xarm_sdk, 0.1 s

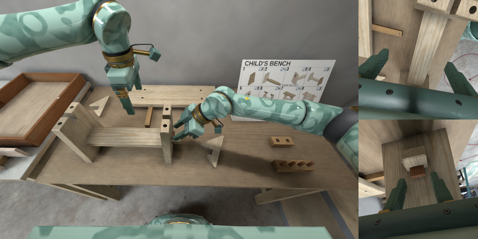R 434 11 896, 2 63 -78, -100 2 0, 46. L 475 145 1035, 0 0 -100, -100 1 0, 105. Base. Head 0 52. Camera 157 0 1328, 61 0 -79, 0 -100 0
right.set_servo_cartesian([433.7, 11.4, 896.0, -179.6, 39.0, -91.1])
right.set_gripper_position(353)
left.set_servo_cartesian([474.6, 145.3, 1034.8, -179.8, 0.1, -90.4])
left.set_gripper_position(809)
base.move(0.0, 0.0, 0.0)
head.move(0.1, 52.0)

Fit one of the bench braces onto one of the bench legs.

right.set_servo_cartesian([433.2, -0.6, 933.0, -179.7, 38.9, -91.2])
left.set_servo_cartesian([474.5, 145.3, 1034.8, -179.9, 0.1, -90.3])
